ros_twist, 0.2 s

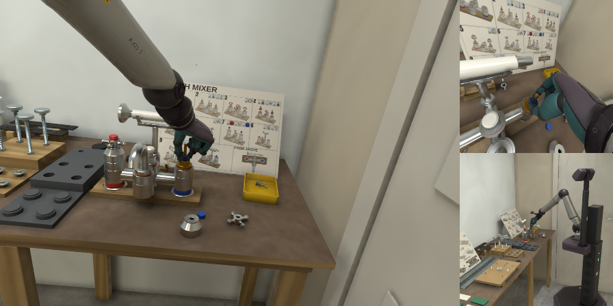R 643 -13 130, 18 25 -95, 87 -50 4, 7, tips 14 29 124, 16 59 126, 6 44 63, -10 42 56, -22 41 51. Base. Camera 35 -284 407, 90 23 -36, 29 -95 12

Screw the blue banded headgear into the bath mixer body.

twist: {linear: {x: -0.002, y: 0.006, z: -0.005}, angular: {x: 0.01, y: -0.01, z: -0.97}}
gripper: {position: 0.000}
thumb: {thumb_x: 0.000, thumb_y: 0.000, thumb_z: 0.000}
index: {index_x: 0.000, index_y: 0.000, index_z: 0.000}
middle: {middle_x: 0.000, middle_y: 0.000, middle_z: 0.000}
ring: {ring_x: 0.000, ring_y: 0.000, ring_z: 0.000}
little: {little_x: 0.000, little_y: 0.000, little_z: 0.000}
cmd_vel: {linear: {x: 0.000, y: 0.000}, angular: {z: 0.00}}
